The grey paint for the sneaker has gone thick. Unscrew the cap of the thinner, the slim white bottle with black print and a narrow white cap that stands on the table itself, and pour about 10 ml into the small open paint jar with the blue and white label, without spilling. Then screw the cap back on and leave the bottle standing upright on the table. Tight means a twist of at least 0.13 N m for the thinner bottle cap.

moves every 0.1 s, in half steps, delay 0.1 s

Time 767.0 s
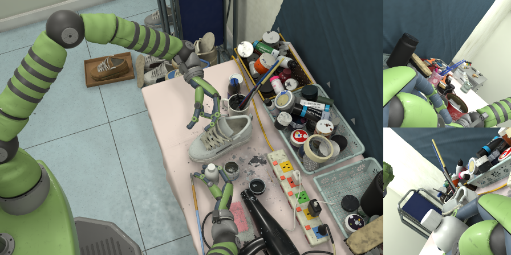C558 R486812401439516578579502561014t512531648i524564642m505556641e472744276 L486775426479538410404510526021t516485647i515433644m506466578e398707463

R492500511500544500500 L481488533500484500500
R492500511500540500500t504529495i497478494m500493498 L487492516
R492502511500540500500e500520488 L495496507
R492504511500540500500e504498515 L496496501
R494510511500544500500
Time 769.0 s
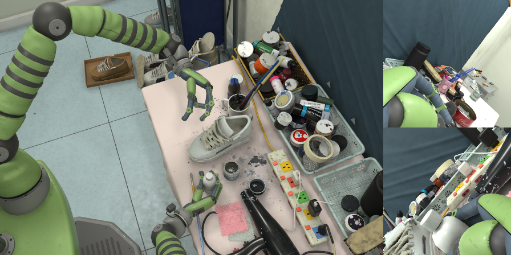C558 R488831408509516598600502491014t511532648i524564643m506557642e476764286 L483774430485537408402510519021t516485647i515433644m506466578e393704465

hold
L500498498
hold
hold
L498498498
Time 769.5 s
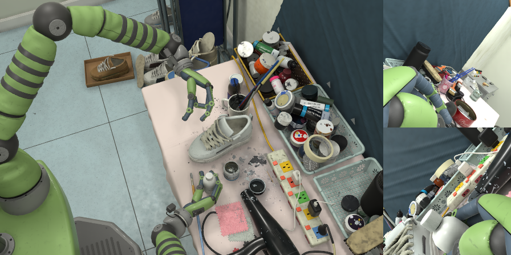C558 R488831408509516598600502491014t511532648i524564643m506557643e476764286 L484774430485537408402510520021t516485647i515433644m506466578e393705465

hold
hold
Rt503514498i498489497m500495498
Rt499500500i500499500m500499500
Rt500499500i500501500m500501500
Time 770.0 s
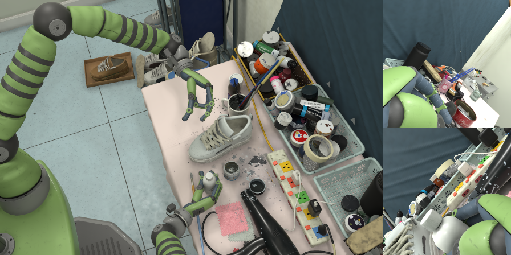C558 R488831408509516598600502491019t511528648i525566643m506558643e476764286 L484774430485537408402510519021t516485647i515433644m506466578e393705465

Ri500501500m500501500
Rt501501500i500501500m500502499
Rt500500501i500501500m500502500
Rt502488500i499508500m500511500
Rt503477498i499515500m500518500
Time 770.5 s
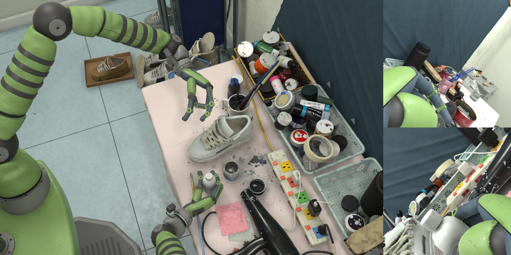C558 R488831408509516598600502491026t511525649i525570643m506563643e476764286 L484774430485537408402510519021t516485647i515433644m506466578e393705465

Rt504470495i498520500m500521500
Rt502482497i499511501m500512501
Rt501493498i499502500
Ri500496500
R498492498i500495500
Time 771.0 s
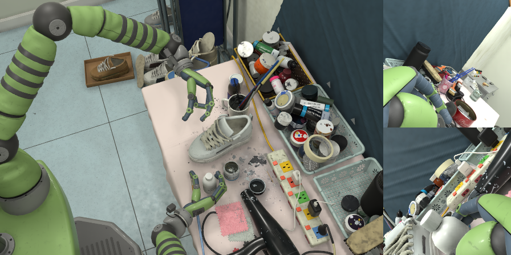C558 R488831408509516598600502491069t515500645i523585643m506582644e476764286 L484774430485537408402510519021t516485647i515433644m506466578e393705465

R498480498
R499456496
R499432494
R500408484
R504390472
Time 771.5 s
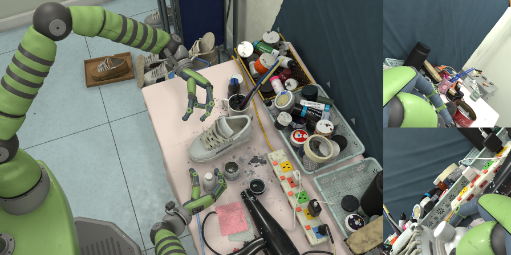C558 R488821407509516598600502491066t515500645i523582644m506582644e475756284 L484774430485537408402510520021t516485647i515433644m506466578e393705465

R514392450
R524408425
R532430408
R532446410
R526462425
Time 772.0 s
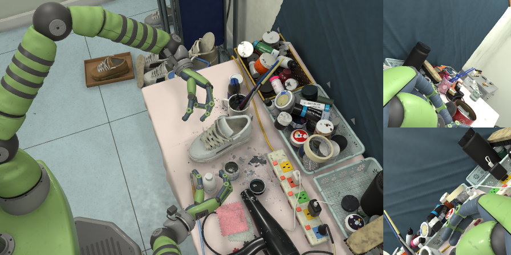C558 R494802390509516598600502491066t515500645i523582644m506582644e467736268 L484774430485537408402510520021t516485647i515433644m506466578e393705465

R518472446
R511482467
R504490484
hold
R498498498
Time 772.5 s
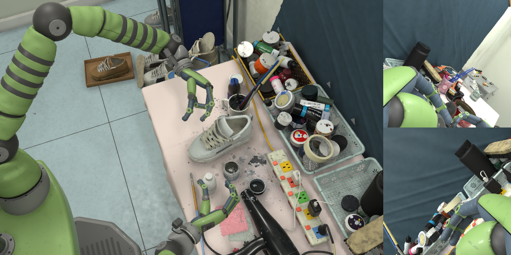C558 R496799385509516598600502491066t515500645i523582644m506582644e463731261 L484774430485537408402510520021t516485647i515433644m506466578e393705465

hold
hold
hold
hold
hold
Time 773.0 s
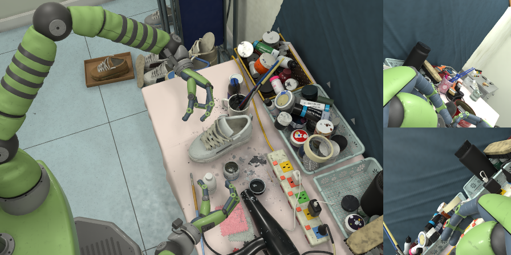C558 R496799385509516598600502491066t515500645i523582644m506582644e463731261 L484774430485537408402510520021t516485647i515433644m506466578e393705465

hold
hold
hold
hold
hold
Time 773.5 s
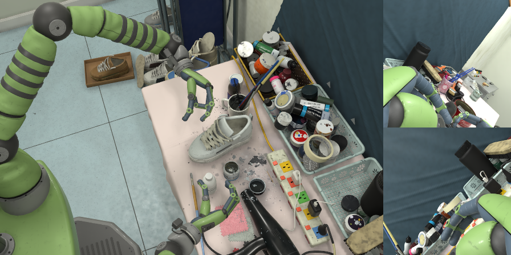C558 R496799385509516598600502491066t515500645i523582644m506582644e463731261 L484774430485537408402510520021t516485647i515433644m506466578e393705465

hold
hold
hold
hold
hold
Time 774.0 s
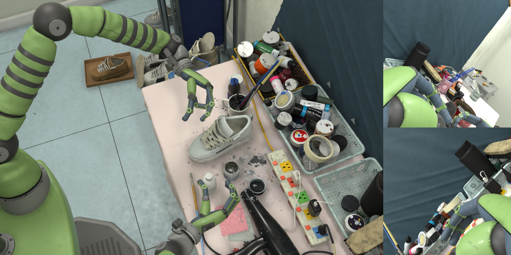C558 R496799385509516598600502491066t515500645i523582644m506582644e463731261 L484774430485537408402510520021t516485647i515433644m506466578e393705465

done
